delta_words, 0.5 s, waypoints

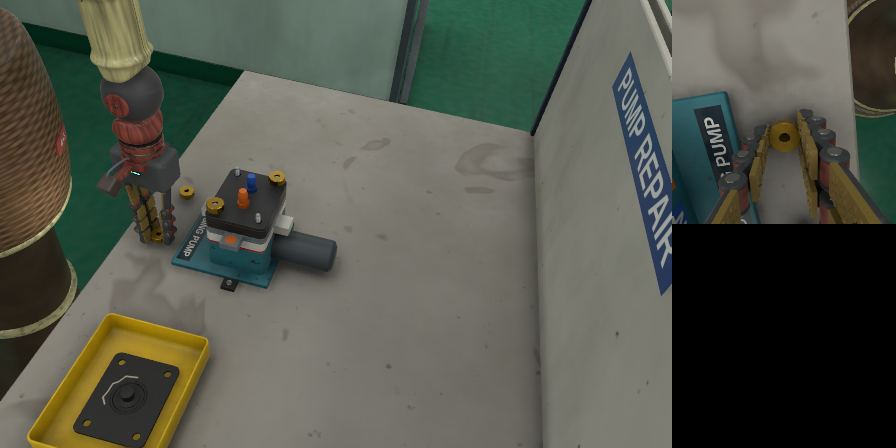R -241 713 665, 0 100 0, -93 0 36, 25. Camera 737, 7 71 70, 100 -10 0

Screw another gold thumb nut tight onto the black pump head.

R right 12 up 118 near 4 ccw 16 close 10
